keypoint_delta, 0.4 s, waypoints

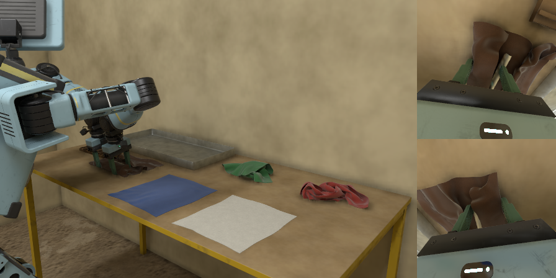R -361 544 1562, 11 98 13, -64 17 -75, 63. L -449 540 1640, 12 98 13, 64 -18 75, 60. Base. Camera 1366, 0 26 97, 100 -1 0

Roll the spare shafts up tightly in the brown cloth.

R508501508485508484490495489 L509502511492508491483497481
